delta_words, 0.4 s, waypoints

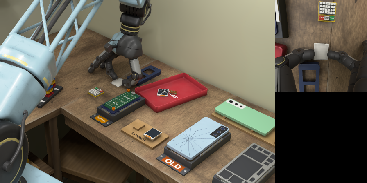R -46 799 1326, -18 98 -13, -72 -4 70, 30, tips 0 -28 158, 30 111 168, 0 25 160, -30 117 163. Camera 806, 1 53 85, 100 -2 0

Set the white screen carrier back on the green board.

R up 14 near 1 tipaway 0 close 15t500503499i500495503m500495498r500488508
